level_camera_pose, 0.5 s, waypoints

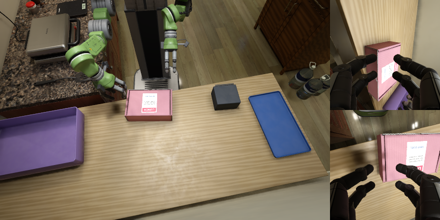R -256 732 442, 27 96 0, 96 -27 -2, 40, tips 18 -28 147, 18 28 147, -18 28 147, -18 -28 147. L -4 742 582, -2 64 -76, -1 -76 -64, 29, tips 18 23 147, 18 -23 146, -18 -23 147, -18 23 147. Base. Camera 897, -4 90 43, 100 4 0
R436683361527596500596473498040t500500500i500500500m500500500r500500500 L499685395498564424499424436029t500500500i500500500m500500500r500500500 B500500500

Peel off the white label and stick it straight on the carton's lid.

done
